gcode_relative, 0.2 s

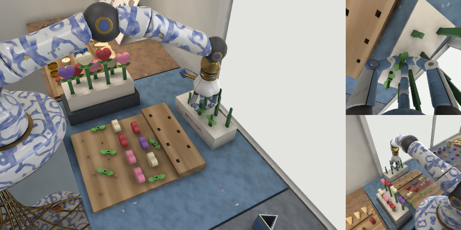R 669 -144 95, 1 8 -100, 100 -3 1, 11, tips 0 -18 146, 12 8 145, -4 6 145. Base. Camera 162 -695 792, 40 58 -71, 84 -54 4

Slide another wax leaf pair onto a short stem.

G91 G1 X0.0 Y0.0 Z0.0 A0.0 B0.0 C0.0 S29.7
M100 (thumb) 0.0 -7.2 1.0
M100 (index) 5.8 3.2 1.2
M100 (middle) -12.0 6.7 1.2
